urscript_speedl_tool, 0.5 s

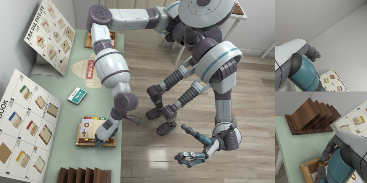R -15 941 357, -1 100 0, -75 0 -66, 5, tips 24 38 133, 27 73 135, 9 54 92. L 303 740 295, -95 -8 30, 29 13 95, 119, tips 21 13 152, 30 -130 154, 6 -130 154. Base. Camera 1773, 12 81 58, 99 -15 0

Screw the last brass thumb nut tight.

speedl(in_tool([0.000, 0.000, 0.000, 0.00, 0.00, 0.00]), a=5) # right
rq_move(255) # right
set_thumb([0.002, 0.004, -0.002]) # right
set_index([0.001, -0.007, -0.002]) # right
set_middle([0.000, 0.000, -0.012]) # right
speedl(in_tool([0.000, 0.000, 0.000, 0.00, 0.00, 0.00]), a=5) # left
rq_move(0) # left
set_thumb([0.000, 0.000, 0.000]) # left
set_index([0.000, 0.000, 0.000]) # left
set_middle([0.000, 0.000, 0.000]) # left
set_base([0.000, 0.000, 0.000])
